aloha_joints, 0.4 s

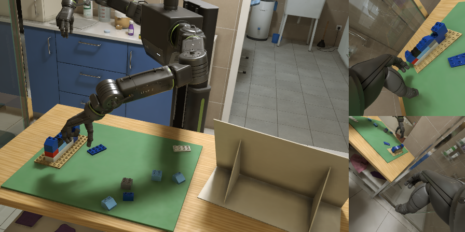R joints 109 77 -92 120 108 -65 -9, 438 -241 267, 0 0 -100, 61 79 0, 53, tips 13 6 104, 20 72 106, 6 72 105, -8 34 55, -18 33 50. L joints 93 65 -105 71 117 -46 -52, 599 425 118, 11 12 -99, -73 69 0, 54, tips 13 -6 105, 20 -73 106, 5 -72 105, -8 -34 54, -18 -33 48. Torso joints 706. Base. Camera 863 1365 742, -48 -74 -47, -86 50 9
[1.632, 1.129, -1.838, 1.233, 2.046, -0.805, -0.905, 0.67, 0.013, -0.006, 0.105, 0.020, -0.073, 0.106, 0.005, -0.072, 0.105, -0.008, -0.034, 0.054, -0.018, -0.033, 0.048, 1.908, 1.343, -1.612, 2.088, 1.880, -1.141, -0.165, 0.66, 0.013, 0.006, 0.104, 0.020, 0.072, 0.106, 0.006, 0.072, 0.105, -0.008, 0.034, 0.055, -0.018, 0.033, 0.050, 0.706, 0.000, 0.000, 0.000]

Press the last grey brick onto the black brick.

[1.516, 1.304, -1.766, 1.154, 2.212, -0.912, -1.116, 0.67, 0.013, -0.005, 0.105, 0.020, -0.073, 0.106, 0.005, -0.073, 0.105, -0.008, -0.034, 0.055, -0.018, -0.032, 0.049, 1.907, 1.342, -1.612, 2.088, 1.880, -1.141, -0.165, 0.66, 0.013, 0.006, 0.104, 0.020, 0.072, 0.106, 0.006, 0.072, 0.105, -0.008, 0.034, 0.055, -0.017, 0.033, 0.050, 0.706, 0.000, 0.000, 0.000]
